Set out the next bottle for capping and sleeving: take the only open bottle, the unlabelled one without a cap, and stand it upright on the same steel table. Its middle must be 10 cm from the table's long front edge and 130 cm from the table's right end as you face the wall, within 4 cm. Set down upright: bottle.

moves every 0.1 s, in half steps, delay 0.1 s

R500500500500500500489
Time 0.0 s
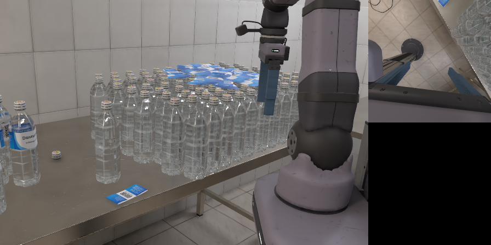C518 R560565490500600500508500600128e562482414

R494498504501504503500
R484498510504512506477
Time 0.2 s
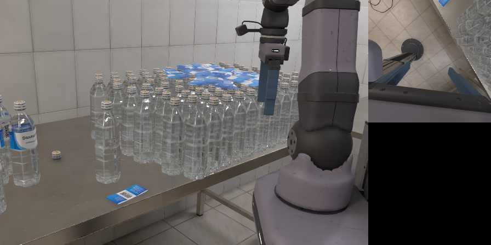C518 R559565490499600500509500600117e562482414

R470496522508522510500
R455492532513532515489
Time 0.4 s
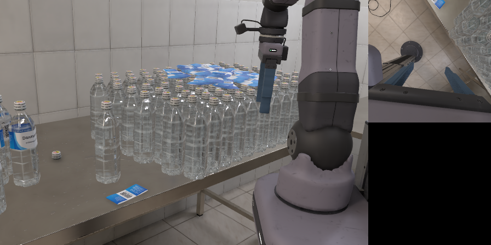C518 R556564492496600503517498598105e562482414

R446490537516538518500
R443490538517540521488
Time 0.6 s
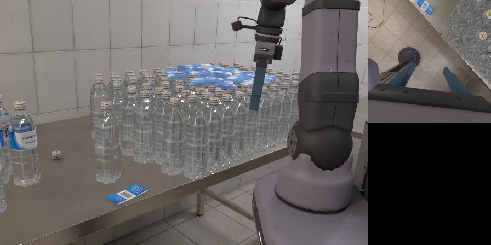C518 R550563497490599510532494595094e562482414

R444490541517540521500
R446490541517540521489
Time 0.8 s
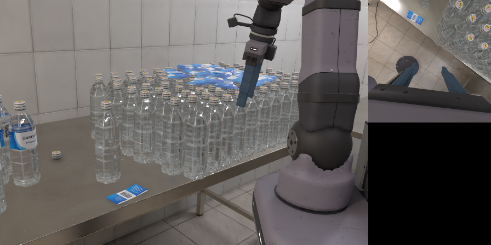C518 R544562501485597518547491588082e561481413

R446490541517540521500
R446488541519540522488
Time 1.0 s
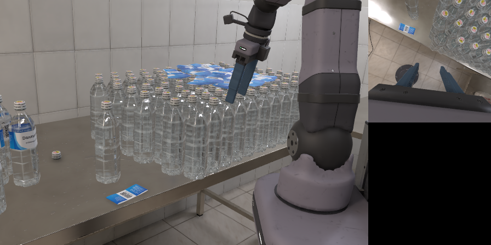C518 R538561506481594527560490579071e561481411

R449488540517540521500
R449488540517540521497
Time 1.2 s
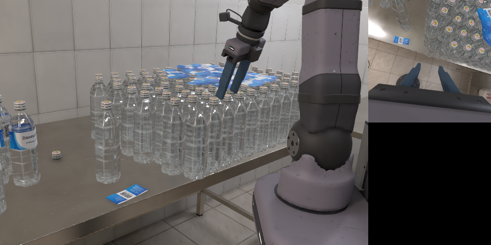C518 R532560510479591536573490568059e561481410

R449488540517540521500
R450486541517542521500
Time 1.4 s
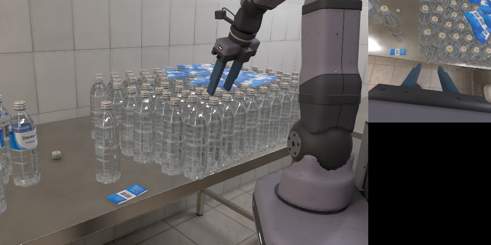C518 R527559515478587545583492555056e560481410

R455488537515538520500
R462490531514532517500
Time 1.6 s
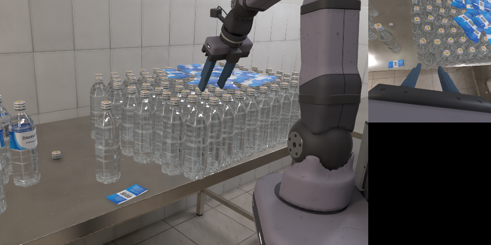C518 R522557519480582553591496542056e559481410

R471492524509524513500
R480496515507514510500
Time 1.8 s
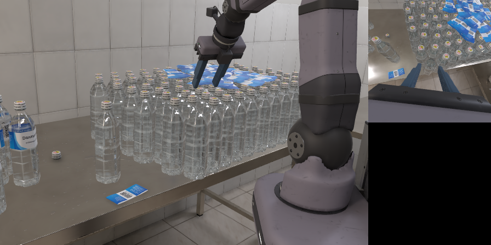C518 R518556522481579558595499533056e558481411

R490498508505508504500
hold
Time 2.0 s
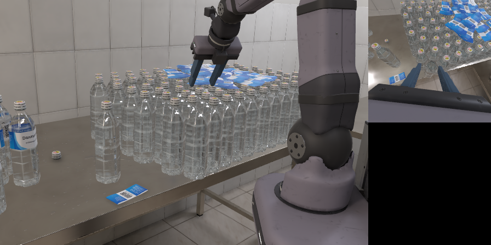C518 R517556523481578560596500529056e558481411

hold
hold
